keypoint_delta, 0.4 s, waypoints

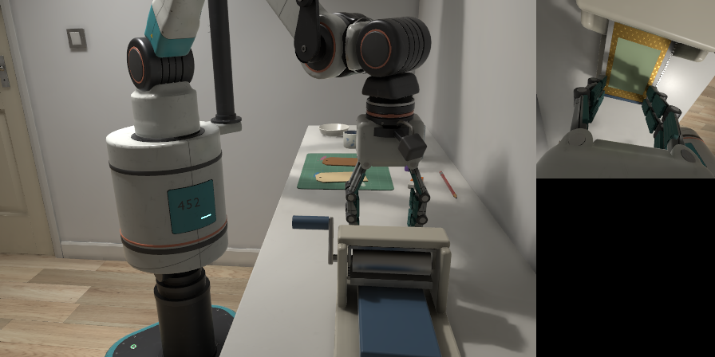R 161 285 619, 0 100 5, -99 0 13, 74. Camera 361, -1 32 95, 100 4 0

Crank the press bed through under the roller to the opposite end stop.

R487446498497500530500502464
